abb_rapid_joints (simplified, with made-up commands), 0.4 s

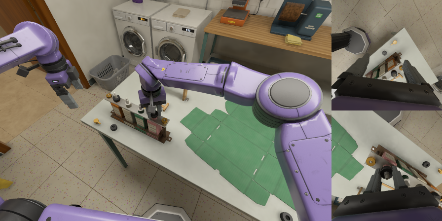R joints 110 -6 69 69 90 91 -160, 486 109 168, 0 0 -100, -37 93 0, 32. L joints 151 69 36 102 -35 -112 -12, 464 402 256, 0 0 -100, 95 31 0, 93. Torso joints 799. Base. Camera 124 10 649, 62 8 -78, 13 -99 0
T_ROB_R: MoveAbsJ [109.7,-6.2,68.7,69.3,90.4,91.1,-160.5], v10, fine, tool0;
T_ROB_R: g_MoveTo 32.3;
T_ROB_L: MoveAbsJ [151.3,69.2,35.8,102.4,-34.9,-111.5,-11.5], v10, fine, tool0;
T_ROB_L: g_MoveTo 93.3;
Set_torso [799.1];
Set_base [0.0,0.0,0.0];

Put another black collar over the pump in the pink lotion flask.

T_ROB_R: MoveAbsJ [109.5,-6.1,68.7,69.6,90.2,91.0,-169.0], v10, fine, tool0;
T_ROB_R: g_MoveTo 22.3;
T_ROB_L: MoveAbsJ [151.4,69.2,35.8,102.5,-34.8,-111.6,-11.5], v10, fine, tool0;
Set_base [-0.1,0.0,0.0];
